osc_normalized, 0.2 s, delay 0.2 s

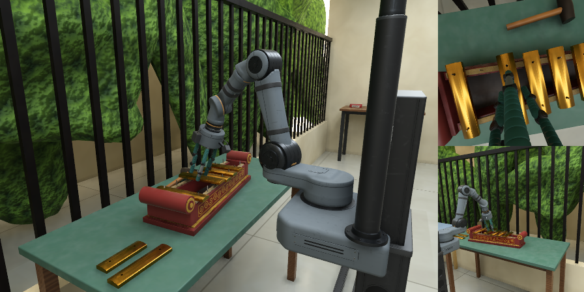R 573 -78 131, 34 1 -94, 52 -84 18, 52. Base. Camera -95 873 526, 50 -83 -24, -86 -51 -1

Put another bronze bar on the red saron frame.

[-0.003, 0.001, -0.020, 0.000, 0.000, 0.000, 0.37, 0.000, 0.000, 0.000]
